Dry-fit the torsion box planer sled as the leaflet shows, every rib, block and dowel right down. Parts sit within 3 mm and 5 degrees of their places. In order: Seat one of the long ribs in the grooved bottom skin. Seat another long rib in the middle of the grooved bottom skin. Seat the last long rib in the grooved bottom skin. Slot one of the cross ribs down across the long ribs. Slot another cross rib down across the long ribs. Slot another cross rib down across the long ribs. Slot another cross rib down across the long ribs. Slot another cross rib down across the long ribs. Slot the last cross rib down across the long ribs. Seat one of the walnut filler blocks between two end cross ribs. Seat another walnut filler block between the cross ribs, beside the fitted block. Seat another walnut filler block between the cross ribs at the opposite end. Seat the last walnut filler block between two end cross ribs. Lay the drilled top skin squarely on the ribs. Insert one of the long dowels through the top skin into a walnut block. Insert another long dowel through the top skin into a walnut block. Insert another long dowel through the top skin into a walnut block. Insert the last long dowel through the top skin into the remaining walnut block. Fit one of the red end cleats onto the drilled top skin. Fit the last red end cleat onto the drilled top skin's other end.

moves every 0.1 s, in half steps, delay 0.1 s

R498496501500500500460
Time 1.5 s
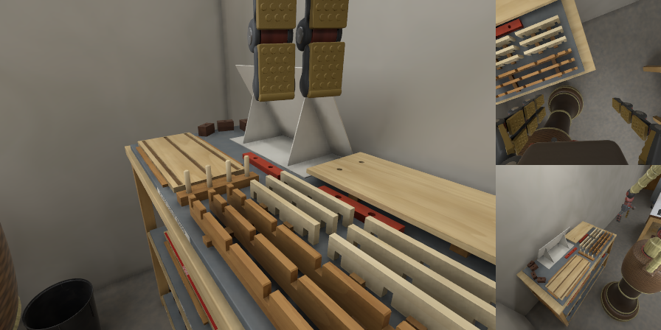C523 R514504267500600500523500403132e440362283

R498502510500504500460
R499510522500512500460
R499522538500520500500
R502530551500528500500
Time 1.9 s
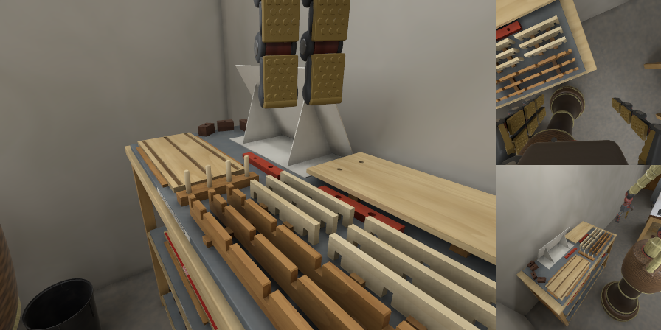C523 R514506270499600500518500402130e441362284

R502538560499534498460
R504540564501536497460
R502540565502538499460
R502538565502538499460
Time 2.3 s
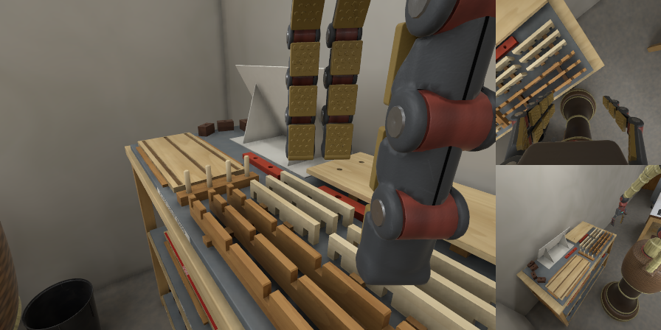C523 R516514283500600499493499400098e446366288

R502540565502536499460
R502542565502536499460
R502540565502536499460
R502540565502538499463
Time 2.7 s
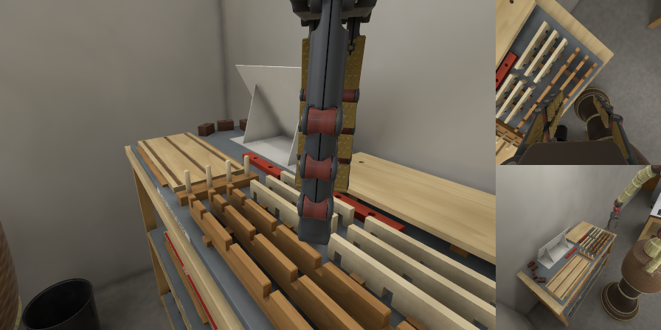C523 R517524296499600500466499406061e452371294

R504540564501538497500
R501540563502536499500
R501540563502536499500
R503540562502538499500
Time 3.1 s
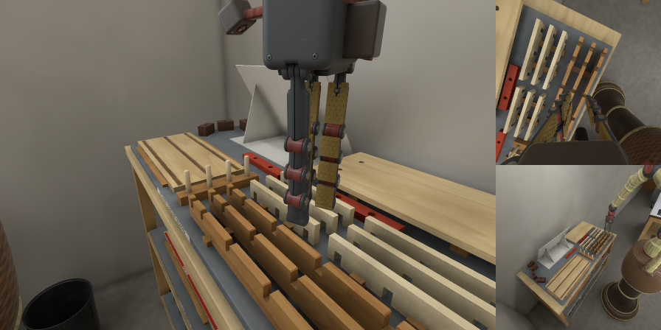C523 R518533310500600500442499419028e458376302

R503542562502538499500
R505540563502536499500
R503544558502534499500
R502550551501532497500
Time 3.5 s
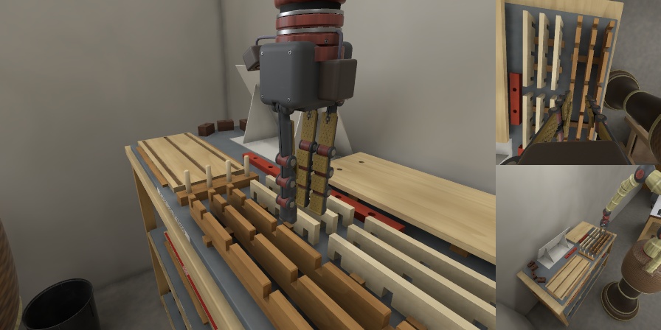C523 R519542324499600500422499437028e463384310

R500550535502522499500
R500542515502510499500
R498526501
hold
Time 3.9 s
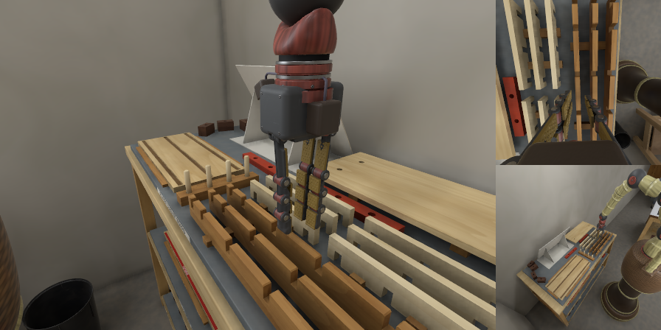C523 R520552330499600499414499448028e468392316

hold
R497496497
hold
hold
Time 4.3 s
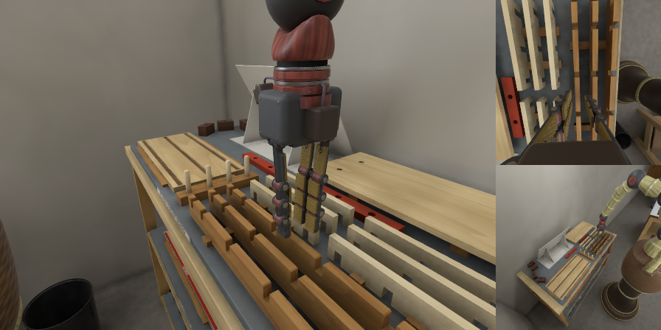C523 R520553330500600500414500448028e469393316

hold
R498494496
hold
hold
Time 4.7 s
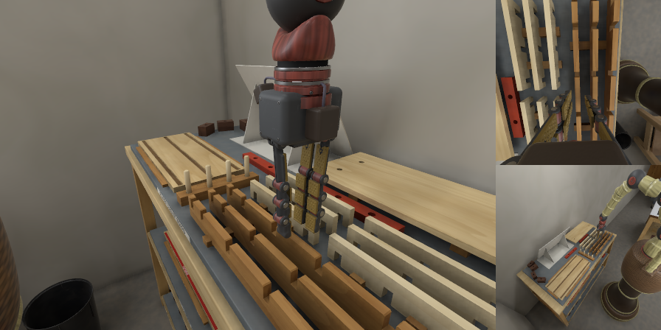C523 R520553330500600500414500448028e469393316

hold
R498500496
R498510496
R499524498500502500500
R499534498
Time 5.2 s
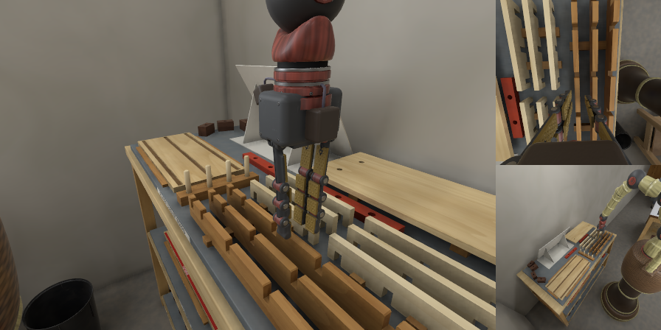C523 R520554330500600500414500448028e469393316

R501536497
R501530497
R499524498
hold
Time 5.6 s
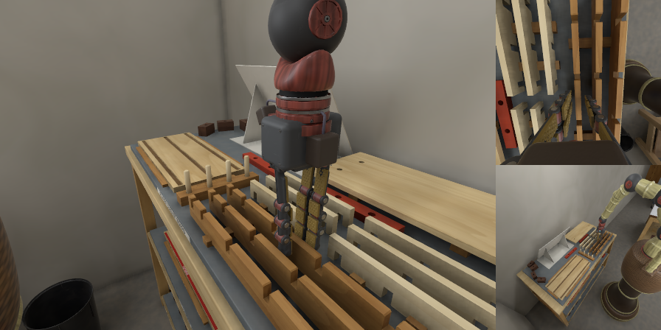C523 R520561330500600500414499449028e473399317

hold
R499496498
R498498496500500500472
hold
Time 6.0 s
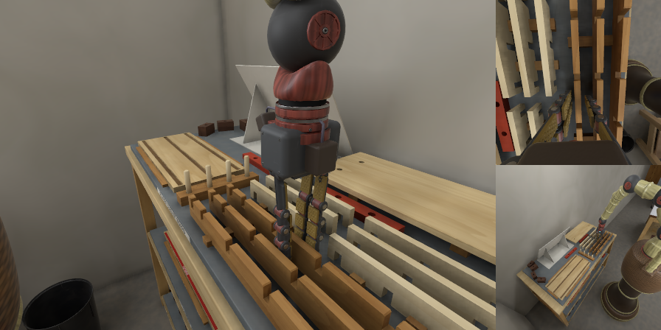C523 R520563330500600500414500449028e473401317

hold
hold
hold
R497496499
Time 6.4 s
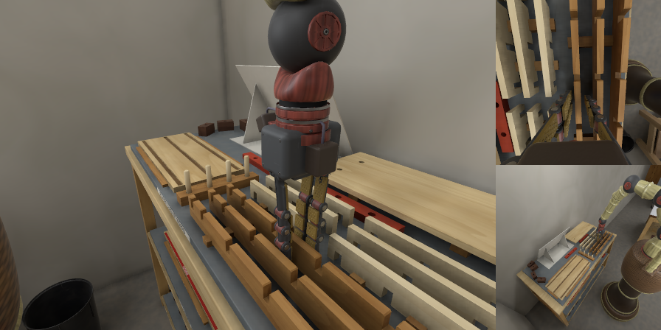C523 R520563330500600500414500449025e473401317

hold
hold
hold
hold
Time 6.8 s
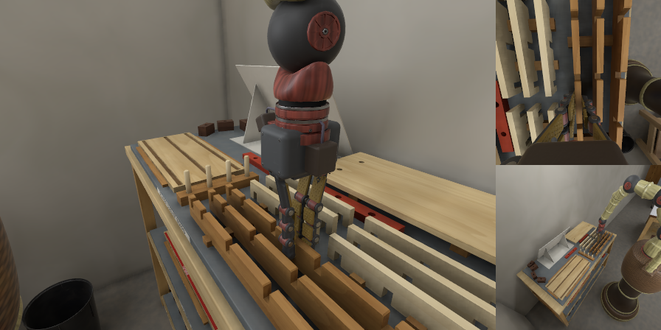C523 R520563330500600500414500449012e473401317

hold
hold
R499478498
R499456498
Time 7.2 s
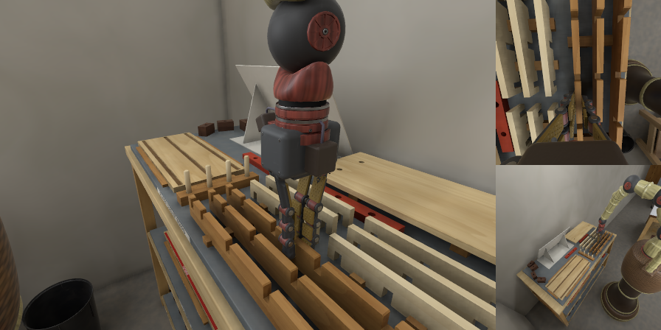C523 R520563330500600500414500449011e473401317

R498426501
R491410510
R485408537
R471424565500500500500
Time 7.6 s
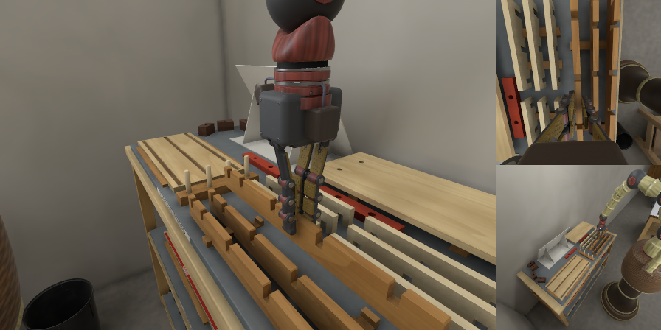C523 R520550331500600500414500449011e467391316

R462454588502500499500
R459478602501500497500
R456494606502500499500
R456496606504500498500
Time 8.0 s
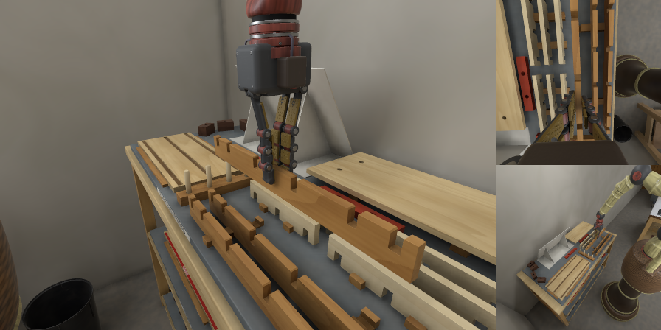C523 R513540348502600500414501449011e458384325

R454496605504500498500
R454496605
R454496607504500498500
R454496607504500498500
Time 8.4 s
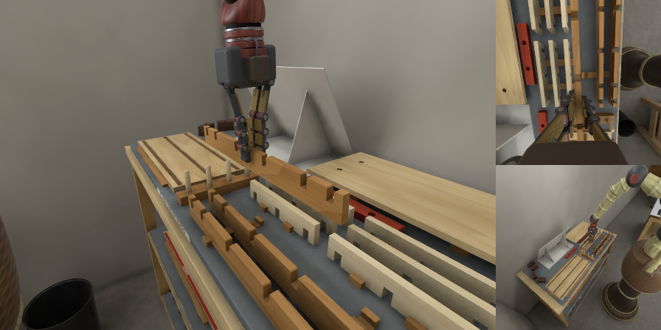C523 R504540371503600500414503449011e452384337

R454496605504500498500
R454498605
R456498606504500498500
R456498606
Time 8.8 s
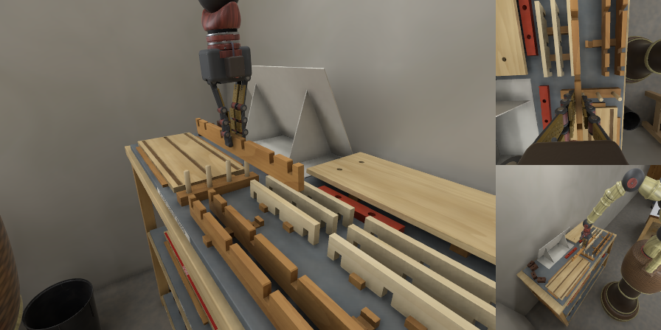C523 R495540393505600501414504450011e446387349

R454496607504498498500
R454496605
R454496605503500497500
R455494604
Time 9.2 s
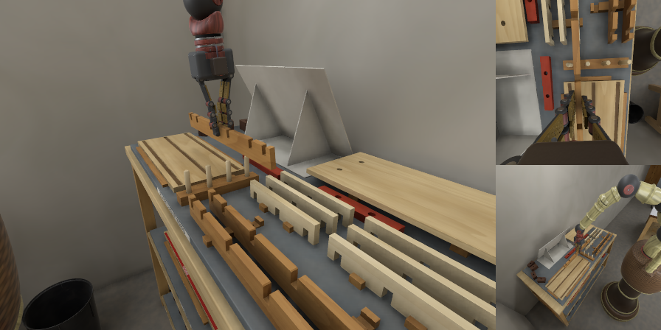C523 R485540416506600502414506449011e439391360

R455496604
R455496604504500498500
R455498604
R457504601504500498500
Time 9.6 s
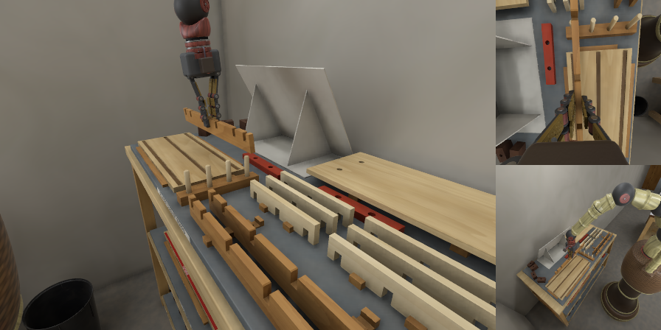C523 R477540439508600502414508450011e433398372

R463520586504498498500
R469538565
R480552539504500498500
R489556520
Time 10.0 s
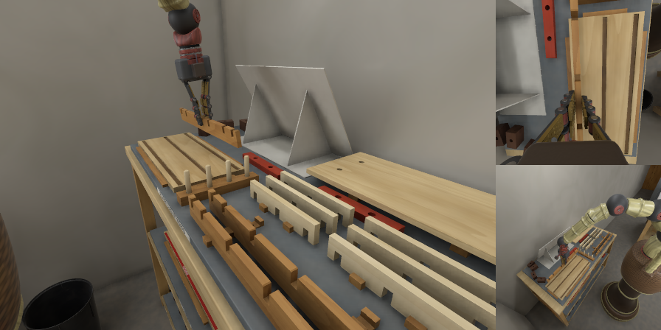C523 R469545458509600503414509449011e429408382

R495552504
R499540498
R501520497
hold
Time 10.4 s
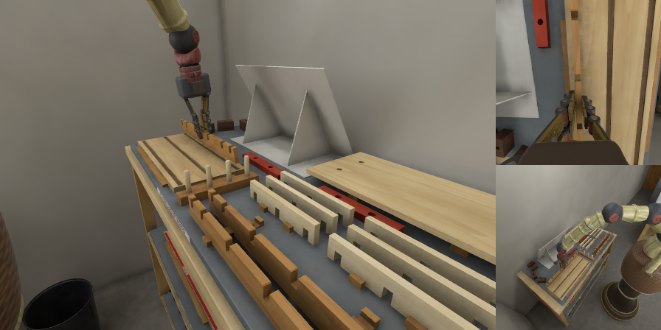C523 R467557461509600504414510450011e429417386

hold
hold
hold
hold
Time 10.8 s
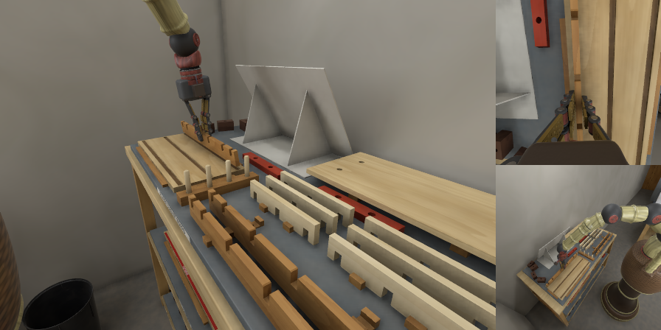C523 R468558461509599504414510450011e429418386

R502502499
R506508499
R504508500
R502502499
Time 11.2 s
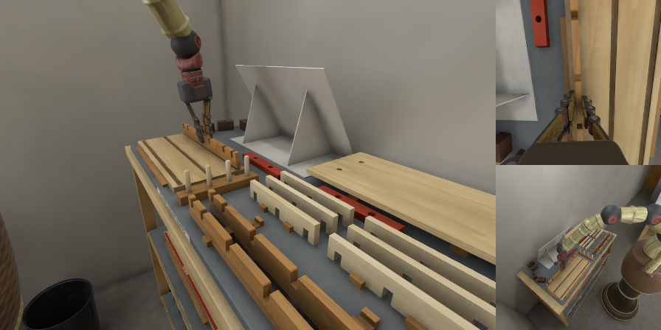C523 R469560462509600504414510450011e429420386

R498498496
R498498494
R496498495
hold
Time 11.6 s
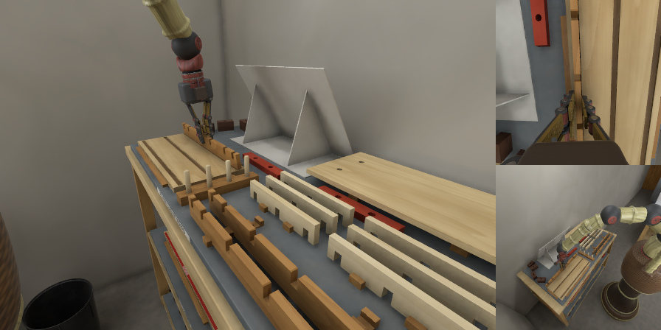C523 R469560462509599505414510450011e430420386

R495498498
R495498498500500500500
R493498499
R495498498
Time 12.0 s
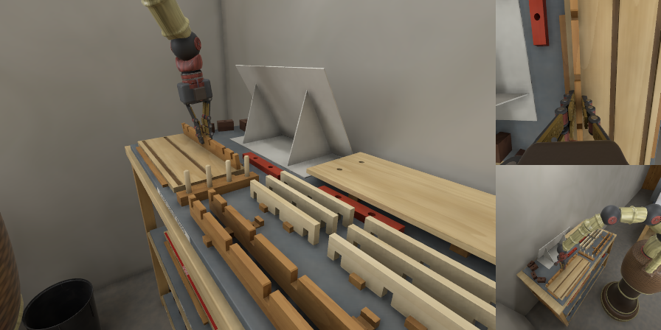C523 R468560462509599505414510450011e429420387

R497498499498500505500
R500498500494500511500
R503500501492500512500
R503500501494502511500
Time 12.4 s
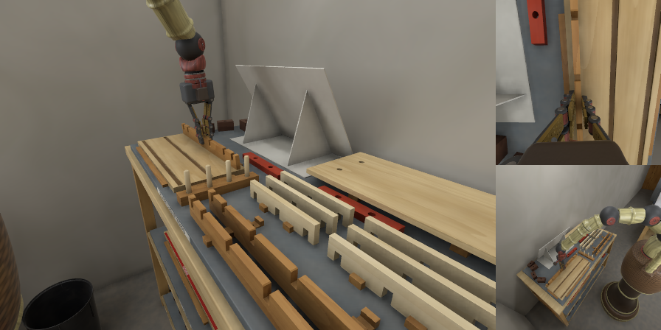C523 R468561462504600502414504449011e431422387

R502500499
hold
R501500497502500499500
hold
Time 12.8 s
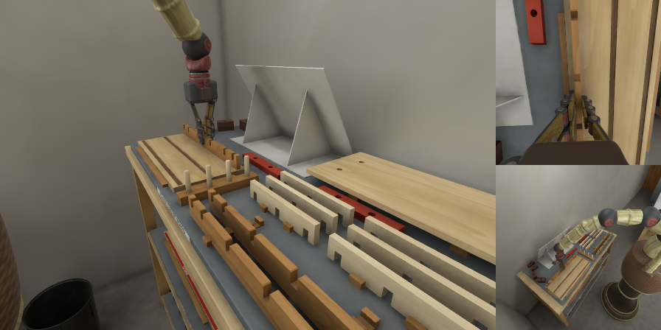C523 R469561462500600499414500449011e433426388

hold
R499496498500500500500
hold
hold
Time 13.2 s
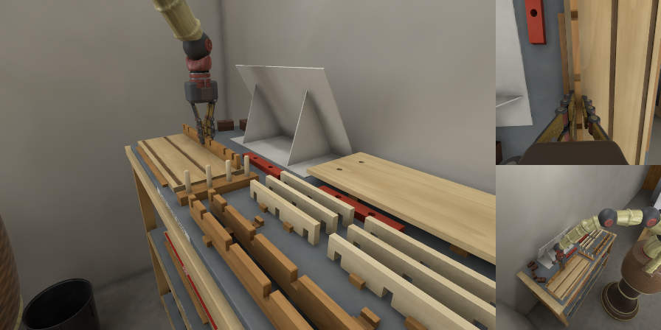C523 R469561462499600499414499449011e433426388

R498496496
R498494496
hold
hold
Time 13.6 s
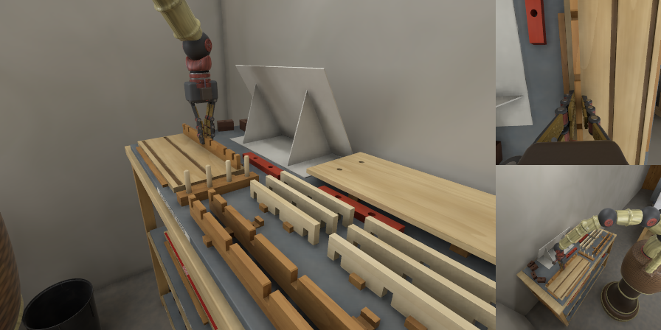C523 R469561462500600499414499449011e433426388

hold
R498494496500500500516
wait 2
R497496499
hold
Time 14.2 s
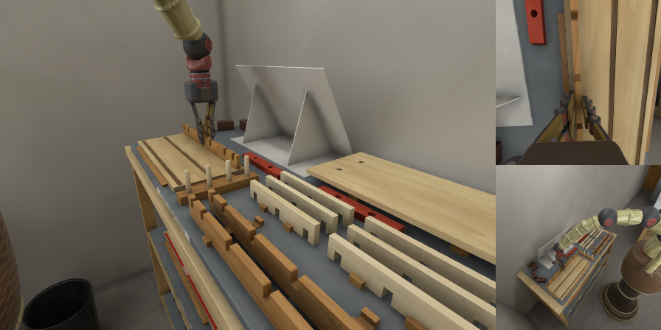C523 R469561462499600499414499449016e433426388

hold
R498496496
hold
hold
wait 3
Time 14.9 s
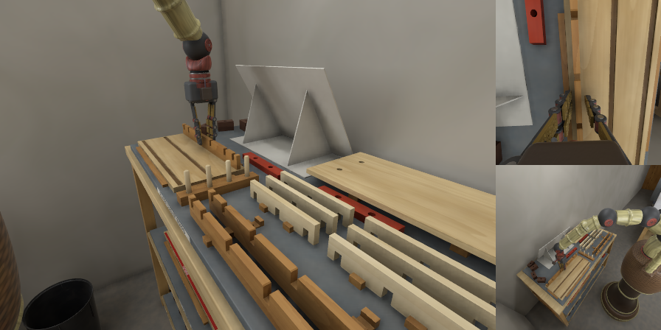C523 R469561462499600499414499449027e433426388

R498494496502500499500
hold
hold
hold
R499476498
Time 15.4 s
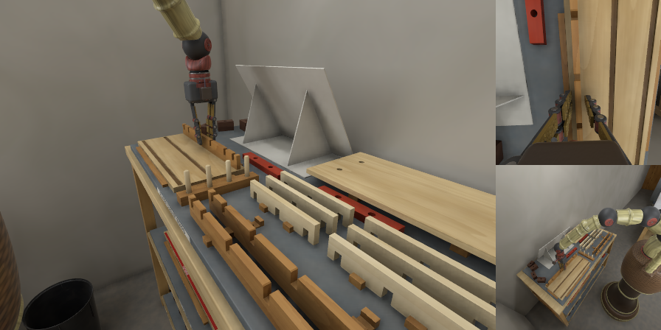C523 R469561462500600499414499449027e433425388

R500452496
R504422483
R509412459
R520428430
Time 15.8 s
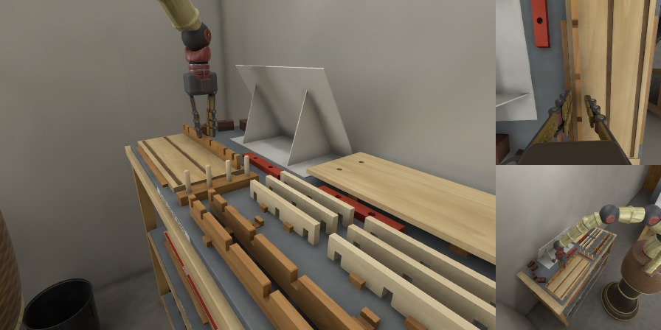C523 R469553461500600499414500449027e432418386

R527458406
R531482391
R533490390
R532496388
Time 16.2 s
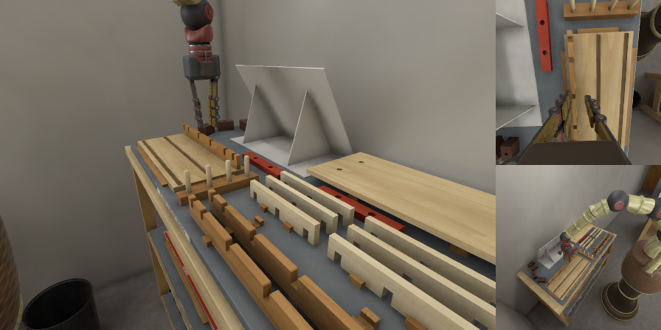C523 R474543444500600500414500449028e435403375

R532496388
R532496388
R531496389
R531496389
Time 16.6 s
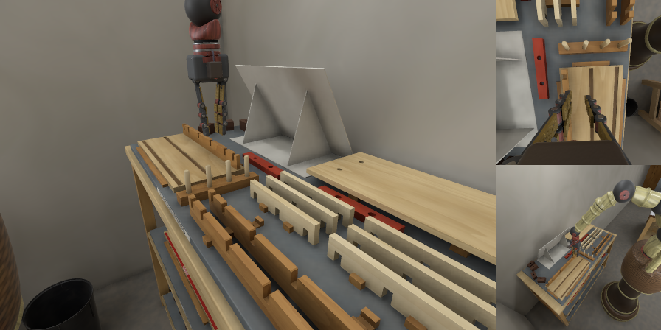C523 R482543421500600500414500449027e440395364

R532496388
R532496388
R532496388499500498500
R532498388
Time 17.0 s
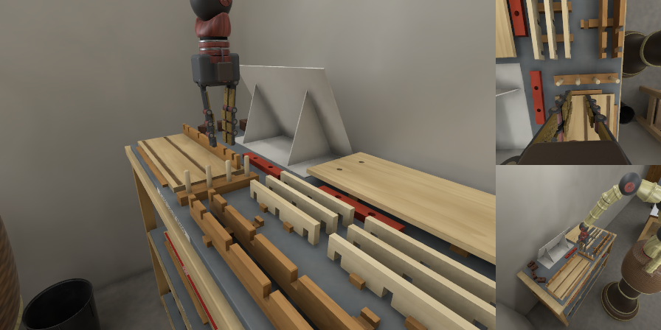C523 R489542398499600500414500449027e445389352

R532496388
R533496390
R531496389
R533496390
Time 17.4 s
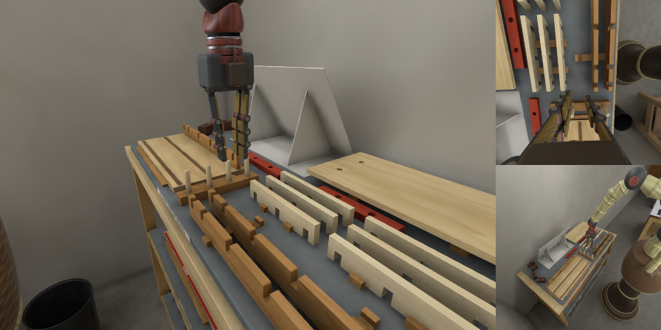C523 R496542374500600501414500449028e450385340

R532496388
R533496390
R532498388
R533498390
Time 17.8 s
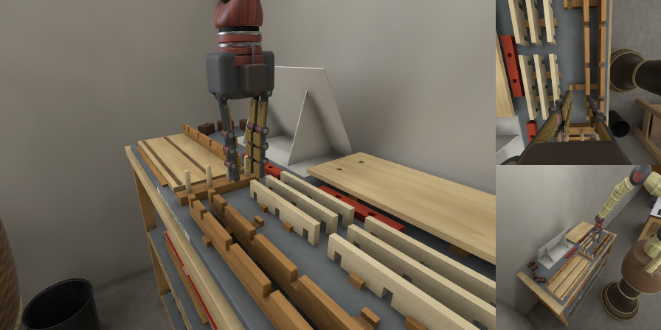C523 R503542351500600501414500449027e455383327

R532500393
R528520408
R520540426
R512548458
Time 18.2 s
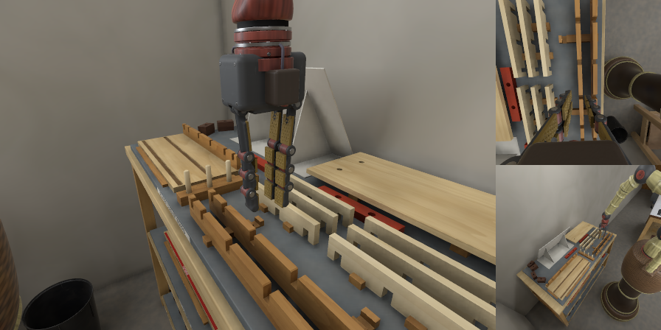C523 R509544330500600501414500449028e460384315

R506540484
R498524496
hold
hold
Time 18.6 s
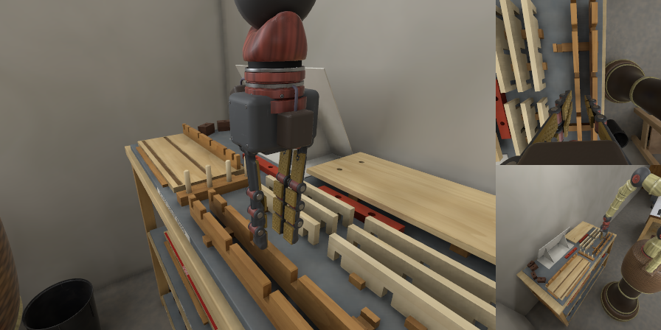C523 R511553324499600500414500449027e465390313

hold
R499510498
R500524500
R500536500
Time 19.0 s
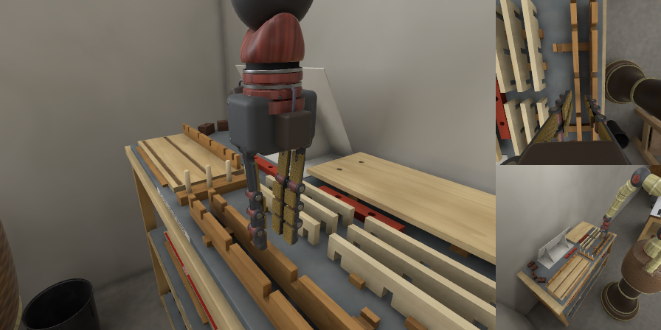C523 R511554324500600500414500449028e465391313

R499534498
R497530497
R497520499
R497512497
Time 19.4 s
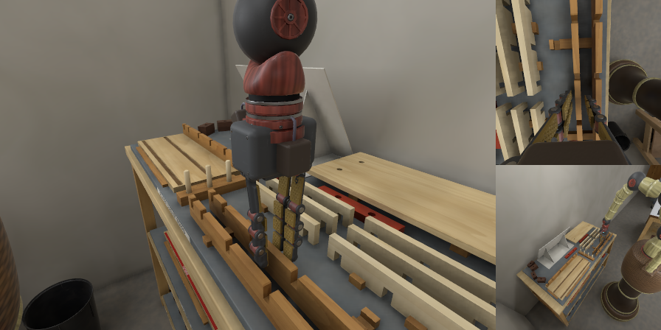C523 R511561325500600500414500449028e469396314

hold
hold
R499496498500500500472
hold
hold
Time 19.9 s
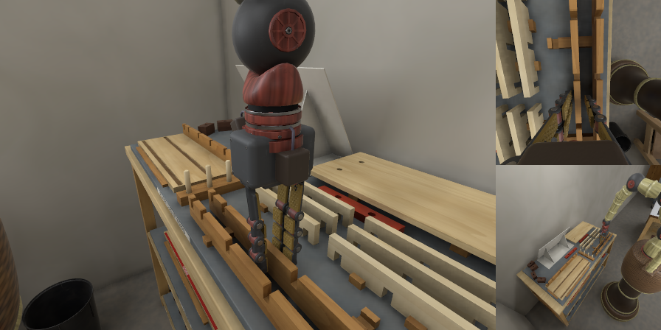C523 R511563324500600500414500449028e470398314

hold
hold
hold
hold
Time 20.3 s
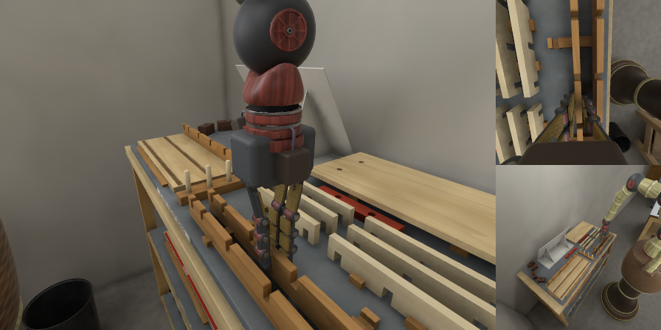C523 R511563325500600500414500449012e470398315

hold
hold
hold
R499478498
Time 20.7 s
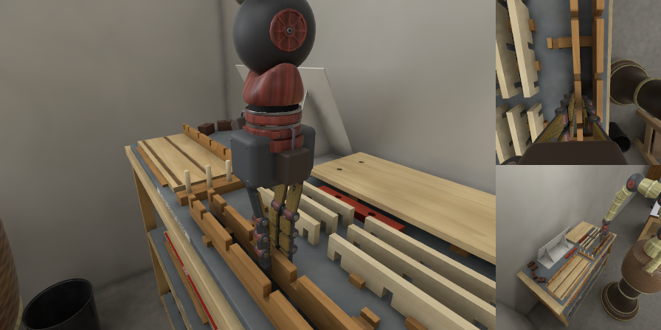C523 R511563324500600500414500449011e470398315

R499456498
R496426502
R491410508500500500500
R482410534
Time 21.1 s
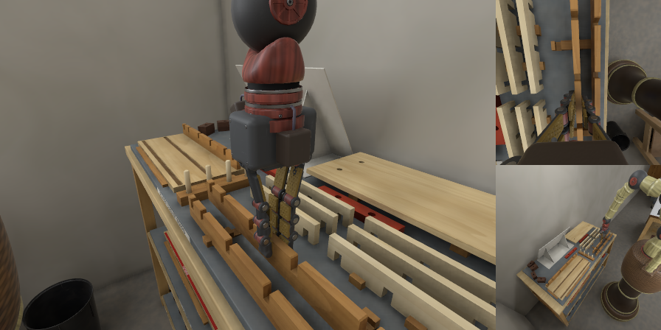C523 R511556325500600500414500449011e466392314

R470424563500500500500
R459452587
R453478599502500499500
R448494603504500498500
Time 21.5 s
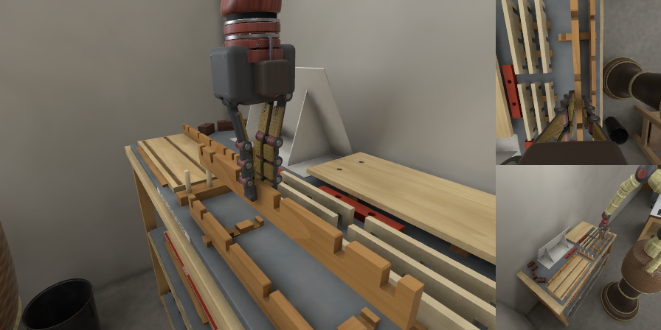C523 R505540336501600500414501449011e455380319

R448496603504500498500
R448496601504500498500
R448498601
R448498603504500498500
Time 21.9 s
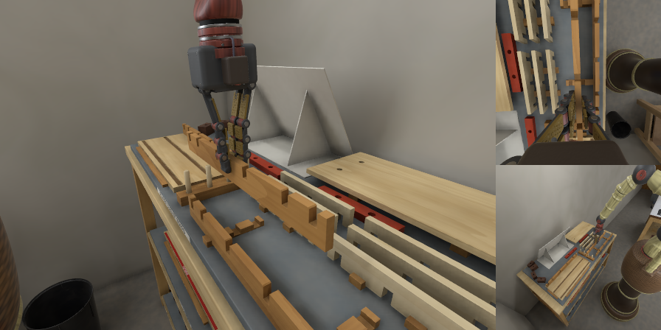C523 R495540359503600500414503450011e448380331

R448498603
R448496603504500498500
R448496603
R448496603504500498500
